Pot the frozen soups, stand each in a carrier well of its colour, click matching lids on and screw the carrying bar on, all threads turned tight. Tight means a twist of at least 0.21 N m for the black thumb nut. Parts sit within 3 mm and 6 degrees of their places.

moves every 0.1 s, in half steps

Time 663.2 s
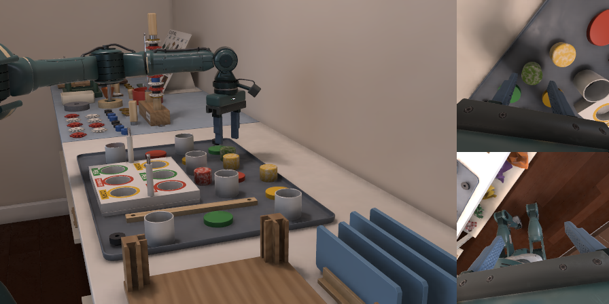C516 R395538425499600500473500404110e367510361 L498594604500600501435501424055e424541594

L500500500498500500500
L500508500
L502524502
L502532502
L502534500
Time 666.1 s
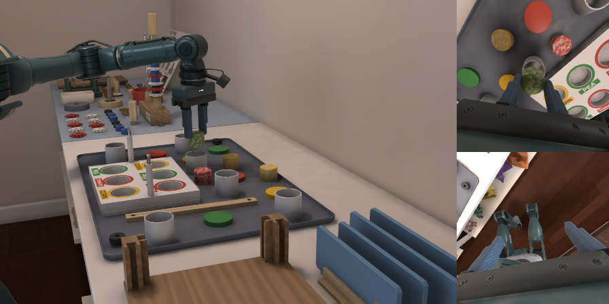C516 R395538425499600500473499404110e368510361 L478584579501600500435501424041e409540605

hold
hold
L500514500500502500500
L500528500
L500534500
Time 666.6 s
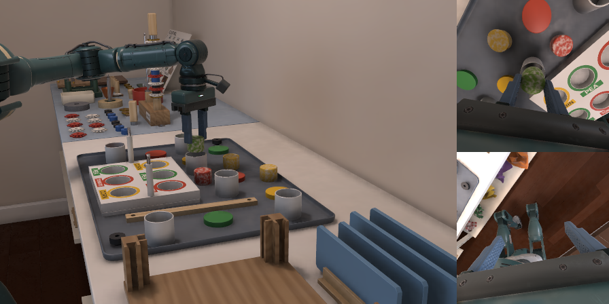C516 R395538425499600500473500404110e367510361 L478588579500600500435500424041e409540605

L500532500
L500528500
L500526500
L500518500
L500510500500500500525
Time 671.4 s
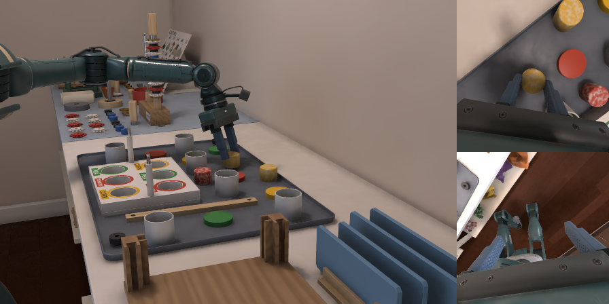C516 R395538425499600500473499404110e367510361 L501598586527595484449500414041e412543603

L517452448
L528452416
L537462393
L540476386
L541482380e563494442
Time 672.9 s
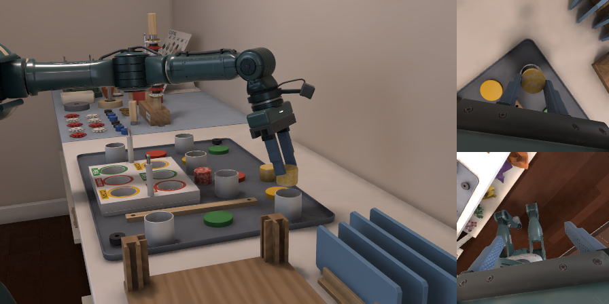C516 R395538425499600500473499404110e368510361 L529584506527595484449500414041e448539549

hold
hold
L500500502
L500502502
L501514504
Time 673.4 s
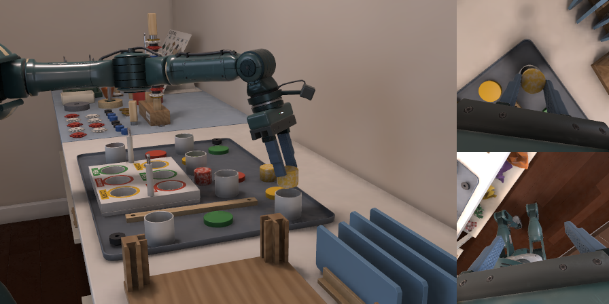C516 R395538425499600500473500404110e368510361 L529584506527595484449500414041e448539549

L503526505
L503530505
L502530502
L500526500e500504502
L500522500
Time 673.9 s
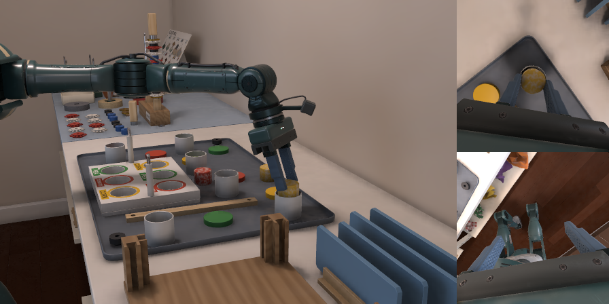C516 R395538425499600500473500404110e367510361 L529592507527595484449500414041e448542549

L500514500
L500510500502498500525
hold
L498500500500500500500
hold
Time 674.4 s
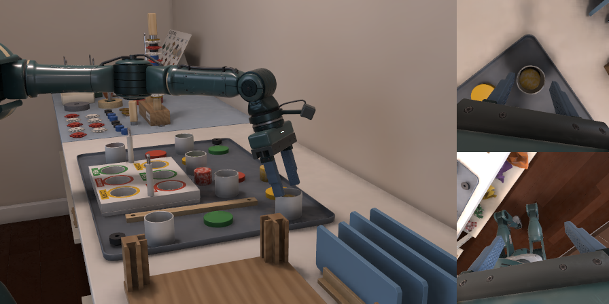C516 R395538425499600500473500404110e367510361 L529593507527595485449501414066e448543549

hold
L500502500
hold
hold
hold
L500488512
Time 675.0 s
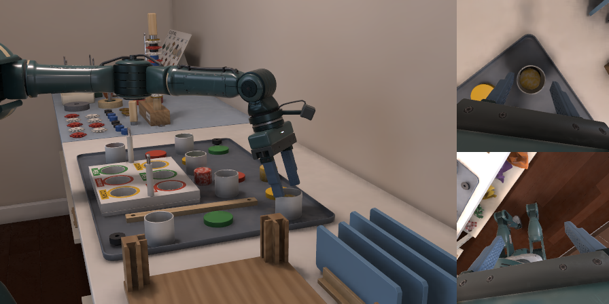C516 R395538425499600500473500404110e367510361 L529594507527595485449501414066e448543549

L498476528500500502489
L496476560502500502500
L493484591504500503500
L491492613503500505500
L490500618503500507500
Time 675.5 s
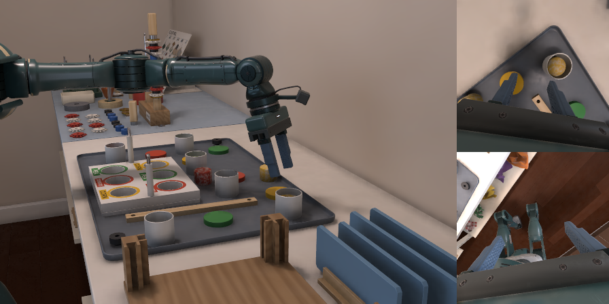C516 R395538425499600500473500404110e367510361 L527589526525596487449501414055e445541561

L489504620503500507500
L489504620505500507500e480494547
L489508614505500507500e482494537
L491510602503500505500e486500530
L493516572
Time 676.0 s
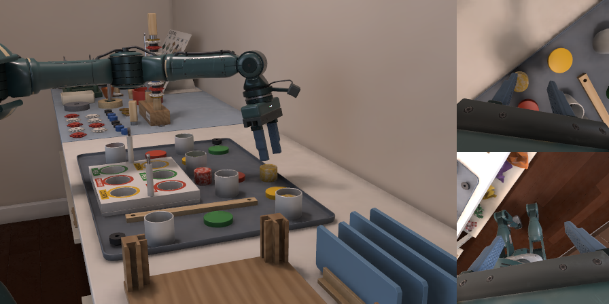C516 R395538425499600500473500404110e367510361 L524591557519598489449500414055e440541573

L496516540502500502500
L498510518
hold
hold
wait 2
L500518500
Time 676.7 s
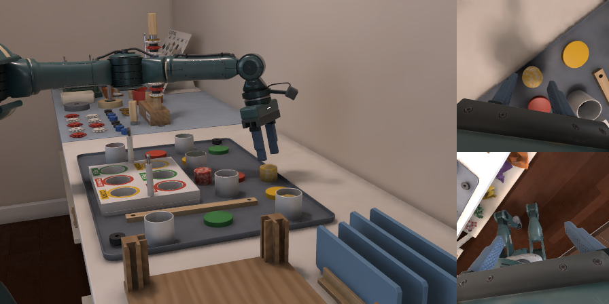C516 R395538425499600500473500404110e367510361 L523593563518598490449500414055e439542574

L500534500
L498540500
L498534498
L500520500
hold
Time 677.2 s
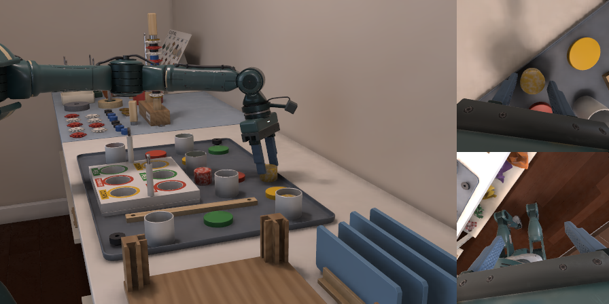C516 R395538425499600500473500404110e367510361 L523601562518598490449500414055e439546574

hold
L500500500500500500483
hold
hold
hold
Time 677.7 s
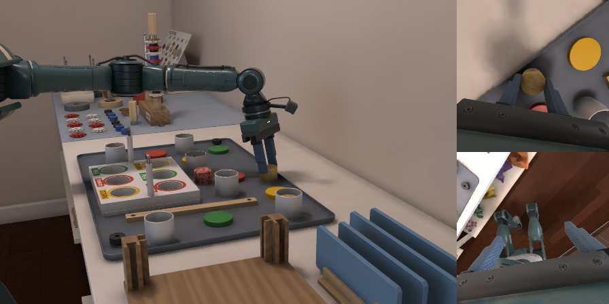C516 R395538425499600500473500404110e367510361 L523601562518598490449500414041e439546574

hold
hold
L500500500500500500496
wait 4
L496484497
L489464492
L472446476
L454440456
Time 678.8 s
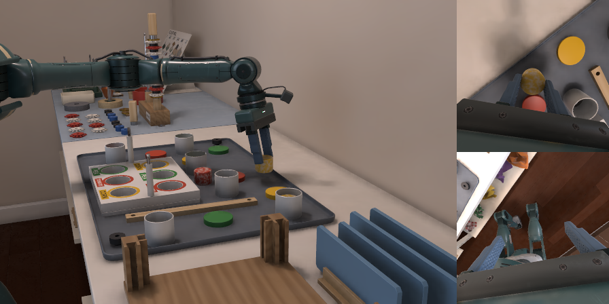C516 R395538425499600500473500404110e367510361 L519593559518598490449501414041e437543578

L437444442e467476548
L424454433e470478545
L424466433
L433476439
L452490455
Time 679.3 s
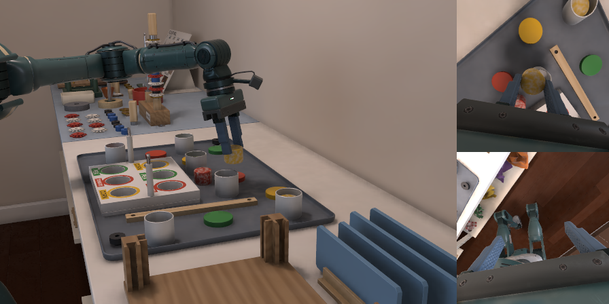C516 R395538425499600500473500404110e368510361 L500583542519598490449501414041e430539588

L471502473
L486506487
L497502495
hold
hold
L498514500
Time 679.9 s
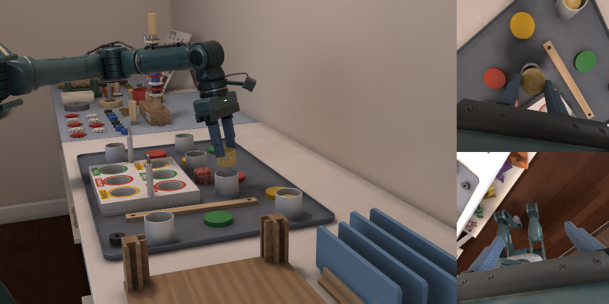C516 R395538425499600500473500404110e368510361 L498584539518598490449500414041e429539589

L498528500
L498534500
L500532500
L500528500
L500524502
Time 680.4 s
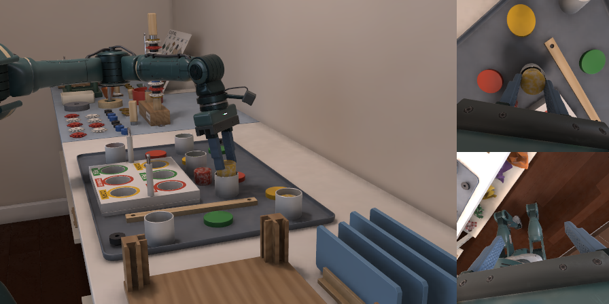C516 R395538425499600500473500404110e367510361 L498592539518598490449500414041e429542589

L500514500
L500508500500500500525
L500504500
hold
hold
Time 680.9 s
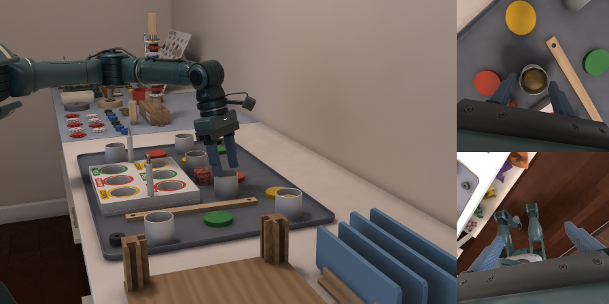C516 R395538425499600500473500404110e367510361 L498594539518598490449500414063e429543589

hold
hold
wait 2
L495488505
L489478516502498500489
L473478541505492507500
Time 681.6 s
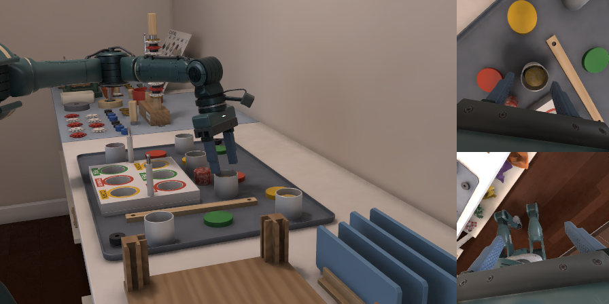C516 R395538425499600500473500404110e368510361 L496592541518598490450501414065e427542591

L456486562509486516500
L448498571510482520500
L451508569510480522500
L465516550507486518500
L480518528504492509500e490496510
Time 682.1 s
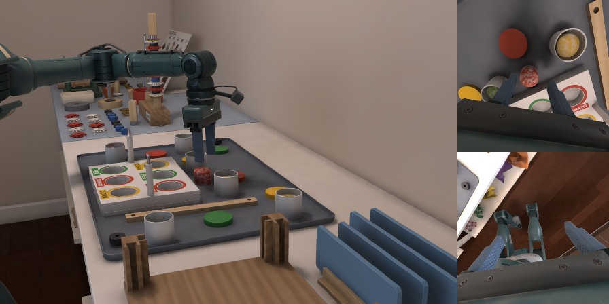C516 R395538425499600500473500404110e368510361 L484592557502600499463500407055e421541597

L491512512
L498504502
hold
hold
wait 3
L502500500
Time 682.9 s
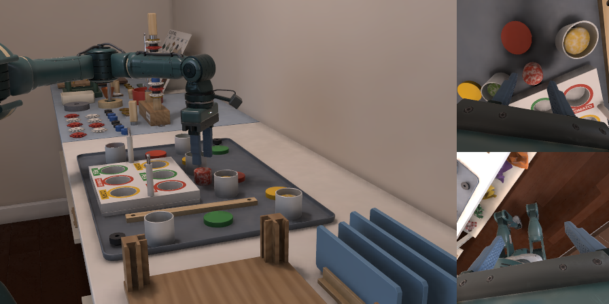C516 R395538425499600500473500404110e368510361 L483594559501600500464501407055e420541598

hold
hold
hold
L500516500
L500532500
L500538500
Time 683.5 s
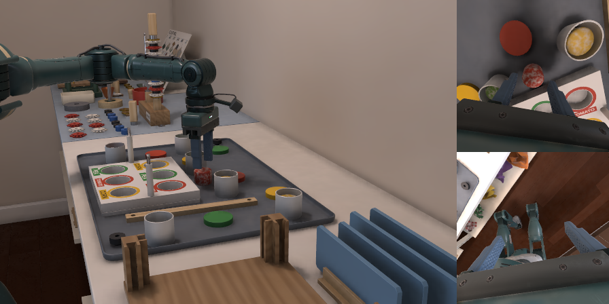C516 R395538425499600500473500404110e367510361 L483597559501600500464501407055e420541598

L498532500
L498520500
hold
hold
L500500500500500502482
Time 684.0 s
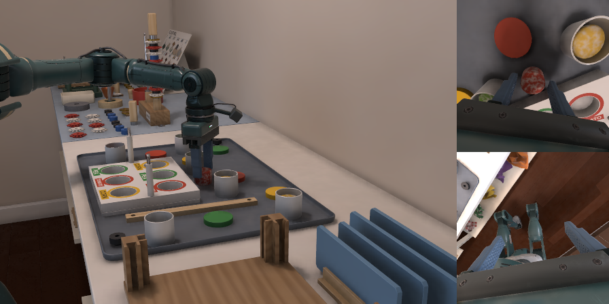C516 R395538425499600500473500404110e368510361 L483601559501600500464501407055e420543598

hold
hold
hold
hold
hold
L501480496
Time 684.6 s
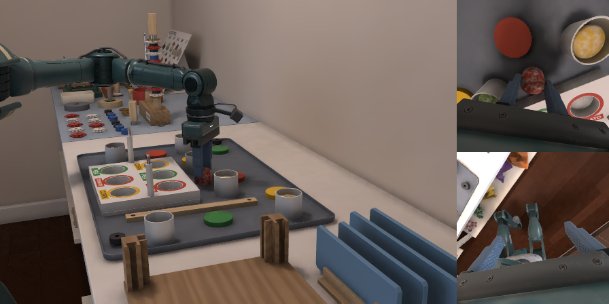C516 R395538425499600500473500404110e368510361 L483602559500600500464500407041e420543597

L499460487
L492444461
L486436432
L479450404e535484468
L475470386e546488456
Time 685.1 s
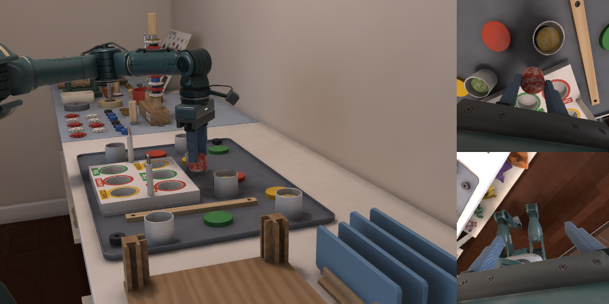C516 R395538425499600500473499404110e368510361 L480588545500600500464500407041e425540593

L474482378e546492444
L473488376e552492435
L473488376500500500500
L472488378
L472486378
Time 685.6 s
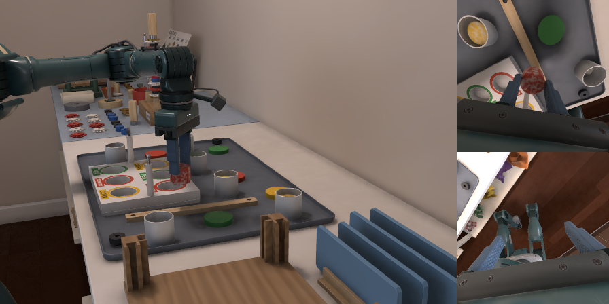C516 R395538425499600500473499404110e368510361 L474584511501600501464501407041e439538575

L473488376
L475492384
L477496393e527492412
L483504423e516494434
L491512455e508502463
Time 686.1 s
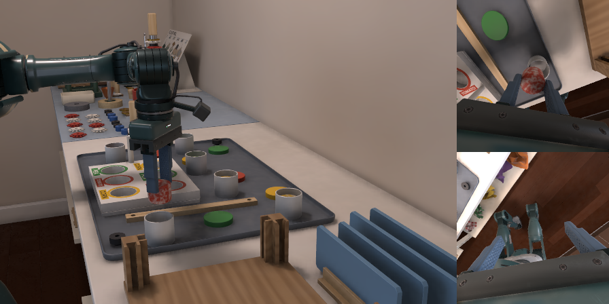C516 R395538425499600500473499404110e367510361 L468583482501600501464501407041e447536552

L496510481e501504484
hold
hold
hold
hold
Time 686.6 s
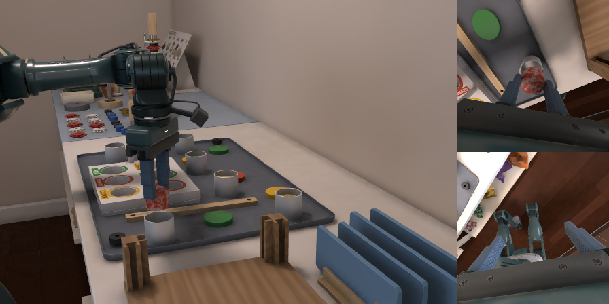C516 R395538425499600500473500404110e368511361 L467584479501600501464501407041e447537550

hold
Re499492496 L501514504e499498504
L503526507
L501532504
L500534502
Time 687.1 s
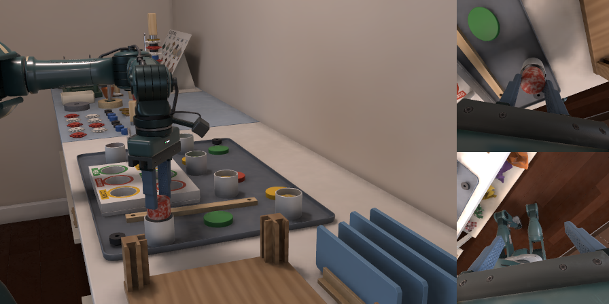C516 R395538425499600500473499404110e367510361 L467589480501600501464501407041e447538551

L500528500
L500526500
L500518500
L500510500500500500525
hold
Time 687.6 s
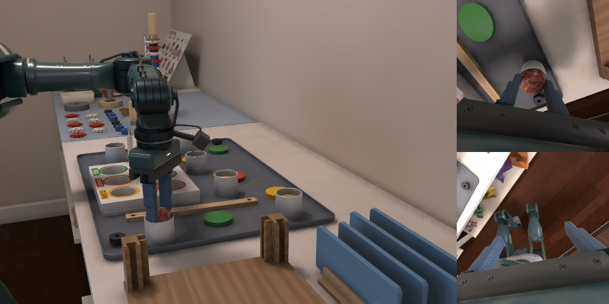C516 R395538425499600500473500404110e367510361 L467594480501600501464501407047e447541551

hold
L500500500
hold
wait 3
L498510500
L498520500
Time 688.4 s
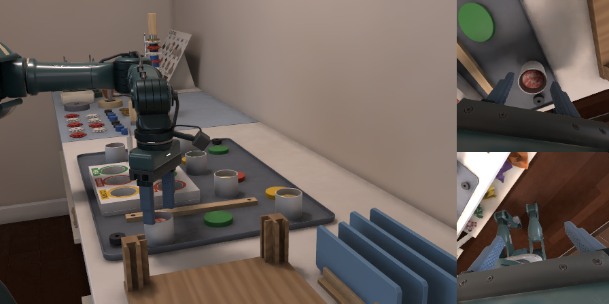C516 R395538425499600500473500404110e367510361 L467595480501600501464501407066e447541551

L498524502
L498520502
L498512500
hold
hold
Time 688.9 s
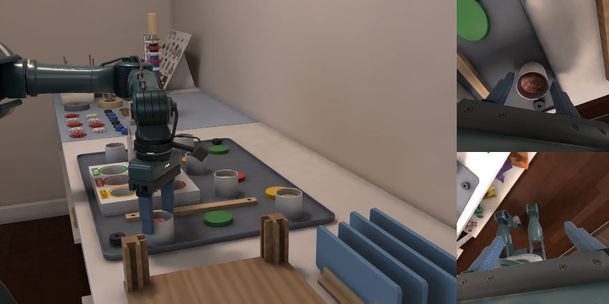C516 R395538425499600500473500404110e367510361 L467599480501600501464501407066e447543551

L500500500500500500483
hold
hold
hold
hold
hold
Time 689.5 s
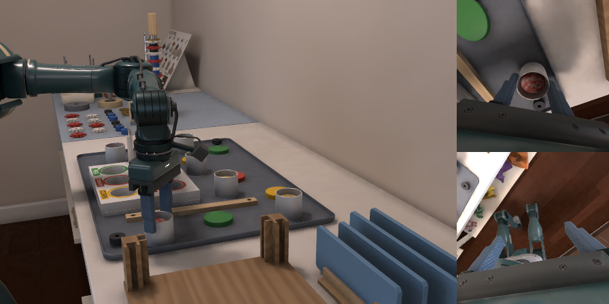C516 R395538425499600500473500404110e367510361 L467599480501600501464501407052e447543551

L504484511500498500500
L509468524
L519462555500492500500
L527466587500486500500e483478570
L526470610500480500500
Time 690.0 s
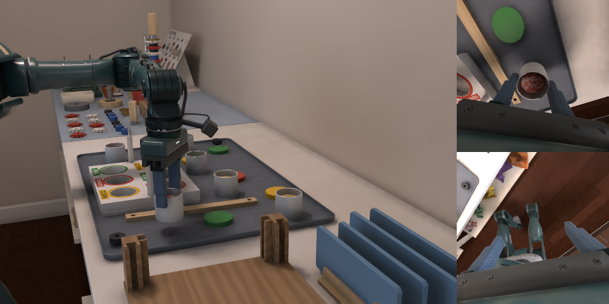C516 R395538425499600500473500404110e367510361 L471591495501600500472500404052e445540561

L518474618500476500500
L503476621500474500500
L489478622502476500500
L478484616502478500500
L475490601500482500500e437494575
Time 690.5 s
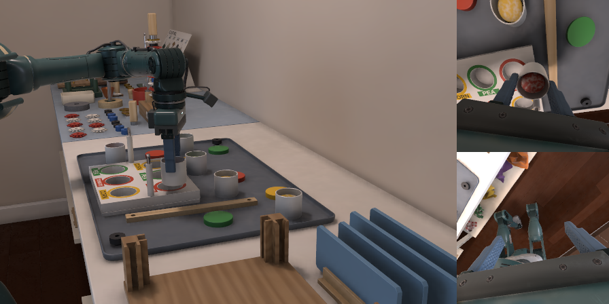C516 R395538425499600500473500404110e367510361 L469586527501600500494500400052e431538587

L481500574500488502500e453494549
L489510543502494502500
L494510519502496500500
hold
L500498500500500500500
hold
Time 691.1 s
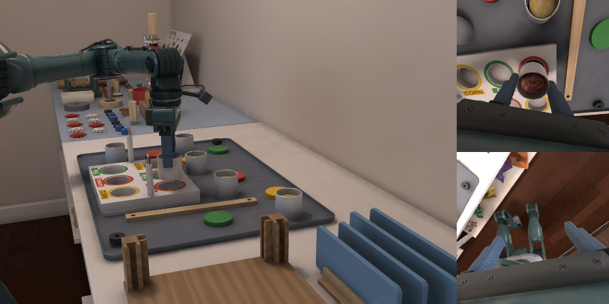C516 R395538425499600500473500404110e367510361 L466587536500600501499501400052e423538595

L500502500
L498514498
L496524497
L498526498
L498524500
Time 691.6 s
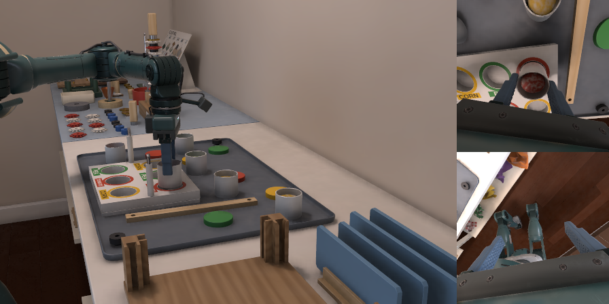C516 R395538425499600500473500404110e367510361 L466592535500600501499501400052e423539595

L498524500
L500524500
L500520500
L500514500
hold
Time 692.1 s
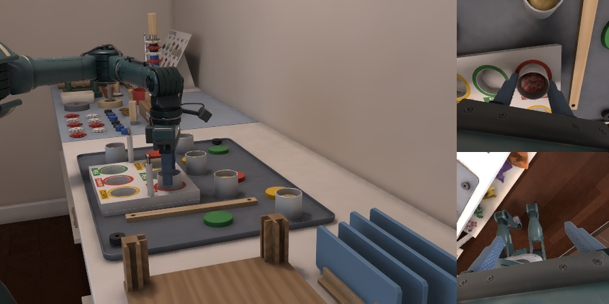C516 R395538425499600500473500404110e367510361 L466597535500600501499501400052e423541595

hold
hold
L500502500500500500510
hold
hold
hold
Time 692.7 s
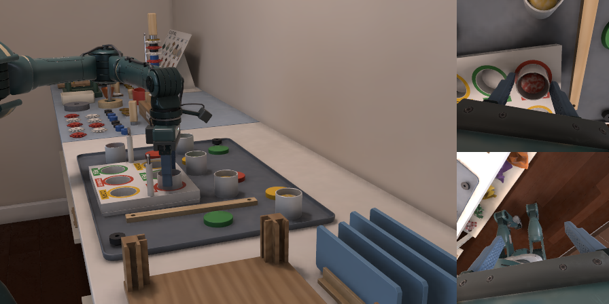C516 R395538425499600500473500404110e367510361 L466597535500600501499501400062e423541595

L500490500
L502474500
L509462496500502500503
L525460489500506498500
L550470478499510494500
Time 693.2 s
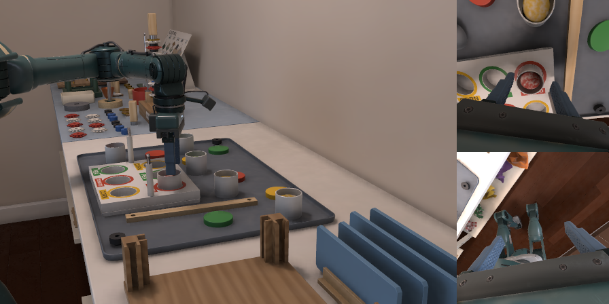C516 R395538425499600500473500404110e367510361 L470589534502600501496501400065e425539594

L577484465498516489500e544492456
L597494457499522487500e546494444
L606498453497526485500e548496438
L611498449496528481500
L611498449496530481500
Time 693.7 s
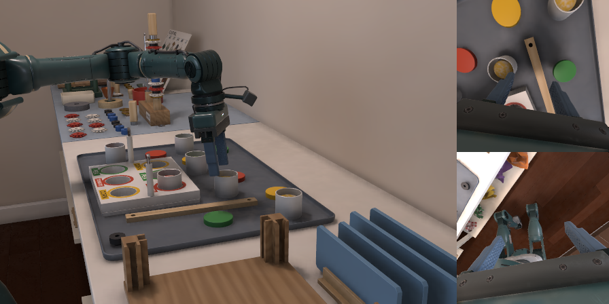C516 R395538425499600500473499404110e367510361 L497587522514599496474500404065e437538579

L611498448496530481500
L611498448493530482500
L606498451493526484500
L595500454493522486500
L572508466496516489500
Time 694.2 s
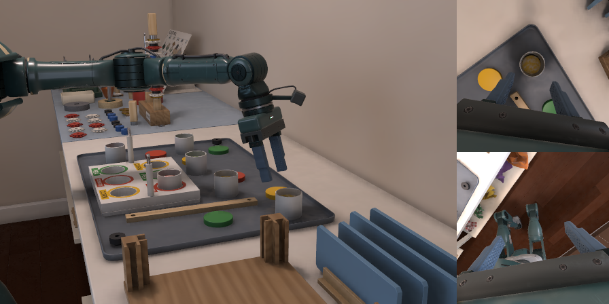C516 R395538425499600500473499404110e367510361 L525587509525596486451500413065e446540556

L545518481497508493500
L522518490499504496500
hold
hold
hold
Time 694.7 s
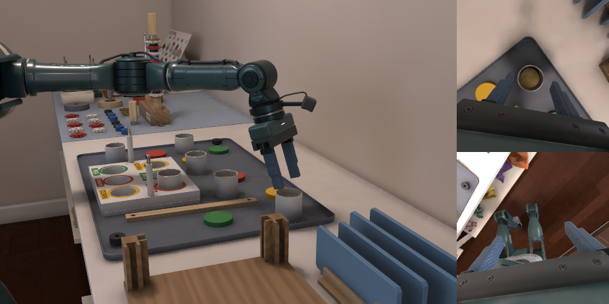C516 R395538425499600500473499404110e367510361 L529589507526595485449501414065e448541548

L504510503
L505522503
L504534501e498506498
L502540498e498512498
Re500498500 L502532500e498516500
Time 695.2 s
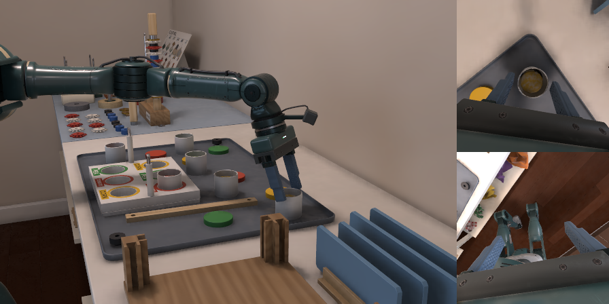C516 R395538425499600500473500404110e368511361 L530597507527595485449501414065e448543547

L500524500e496514499
L500512500e498504500
hold
hold
L500498500498500500484
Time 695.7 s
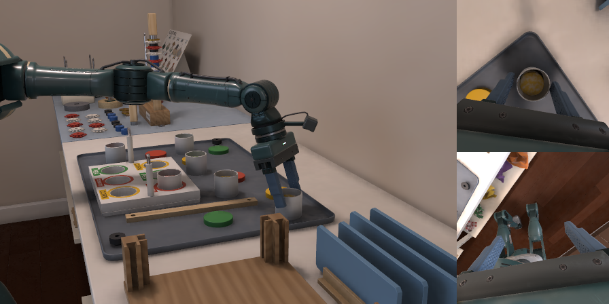C516 R395538425499600500473500404110e367510361 L530599507527595485449501414065e448545547

hold
hold
hold
hold
hold
L500480500
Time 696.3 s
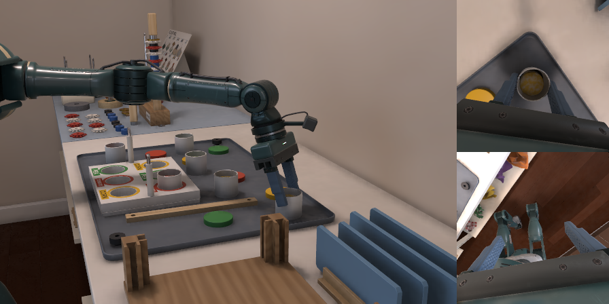C516 R395538425499600500473499404110e367510361 L530599507527595484449500414053e448545547

L498456500
L491424502
L481404504502504500500
L457402511500510500500
L427412517500514500500e475464589
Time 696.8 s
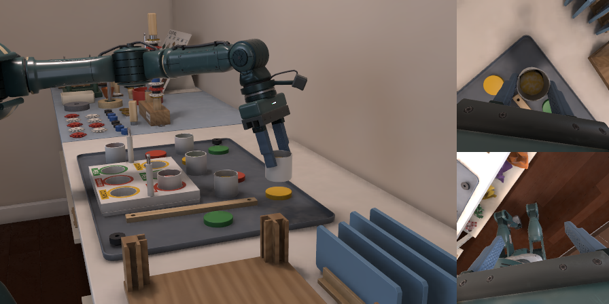C516 R395538425499600500473500404110e367510361 L523577509527595483445501417053e447537555

L403440527500518500500e466476603
L386464527500522502500e458488604
L380478528500524502500
L376480527500526502500
L375482529500528502500
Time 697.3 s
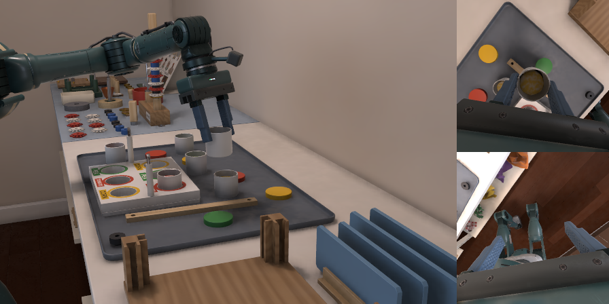C516 R395538425499600500473500404110e367510361 L491568516523595478428501430053e435534581

L377482530500528502500
L377482530502528502500
L376482527502528502500
L376488527500526502500e433494556
L382498529500524502500
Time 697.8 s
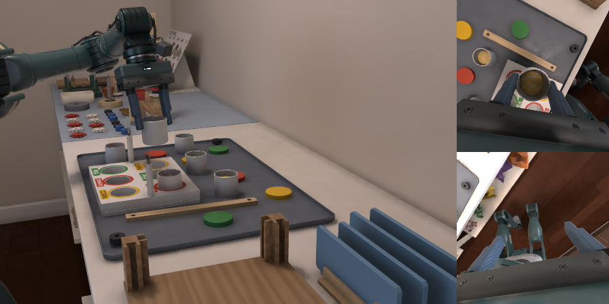C516 R395538425499600500473500404110e367510361 L458564523517595474413502450053e418534599

L399526524499522504500
L423556519499520504500
L451584510500518502500
L474596505500516500500
L489578502500510500500
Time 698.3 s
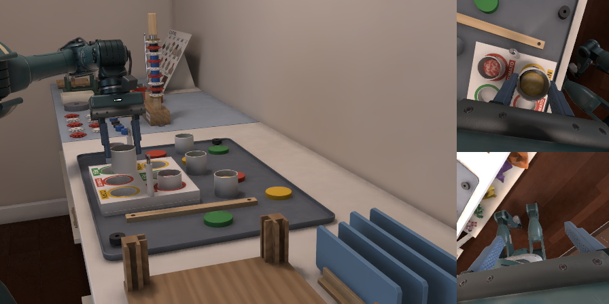C516 R395538425499600500473500404110e367510361 L442583527511595471406501466053e403538608

L498550502500506500500
L500524500
hold
hold
hold
L496512497
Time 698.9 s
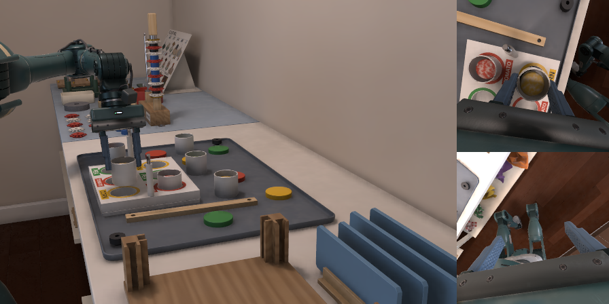C516 R395538425499600500473500404110e367510361 L442587527511595471406501467053e402539608

L493526494502500502500
L493530496
L496526499
L500524502
L500524500
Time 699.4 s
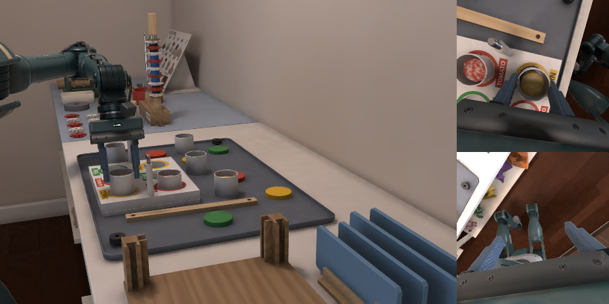C516 R395538425499600500473500404110e367510361 L441594526510595472405500467053e403540608

L500520500
L500512500
L502506500
hold
hold
